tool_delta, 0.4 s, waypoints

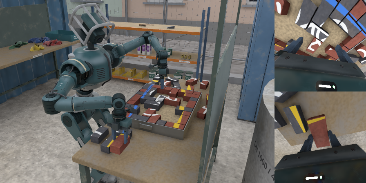R -88 696 970, -1 100 0, 90 1 -43, 52. L 167 641 1540, 0 100 0, 2 0 100, 110. Base. Camera 811, 0 41 91, 100 0 0

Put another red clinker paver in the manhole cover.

R598537459500499549489 L500500500 B500500500
